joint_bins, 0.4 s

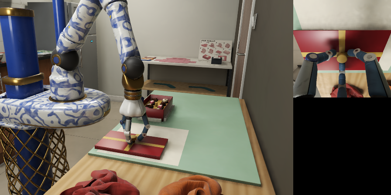R joints 6 30 -17 124 18 28 -7, 410 -134 41, 0 0 -100, 87 -50 0, 35, tips 0 -26 147, 21 12 146, -22 13 147. Torso joints 506. Base. Camera 673 -863 424, -27 92 -29, 96 29 2

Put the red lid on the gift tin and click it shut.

128 128 128 128 128 128 128 47 128 132 128 125 127 128 131 126 128 128 128 128 128
